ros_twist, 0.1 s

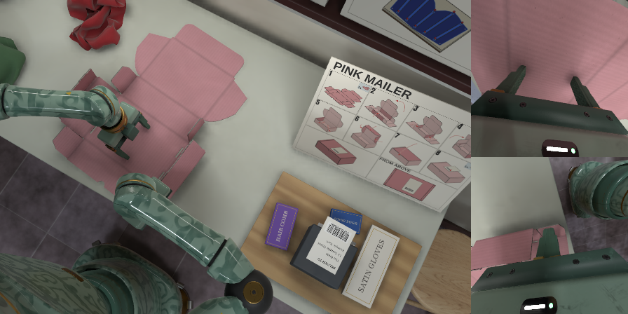R 389 -92 91, 1 0 -100, -100 9 -1, 0. L 515 78 17, 0 -20 -98, 100 0 0, 90. Base. Camera 381 -339 1135, 20 14 -97, 52 -86 -1

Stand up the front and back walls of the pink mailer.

right_twist: {linear: {x: 0.002, y: -0.020, z: -0.166}, angular: {x: -0.06, y: 0.05, z: 0.00}}
right_gripper: {position: 0.000}
left_twist: {linear: {x: 0.000, y: 0.000, z: 0.000}, angular: {x: 0.00, y: 0.00, z: 0.00}}
left_gripper: {position: 0.090}
cmd_vel: {linear: {x: 0.000, y: 0.000}, angular: {z: 0.00}}
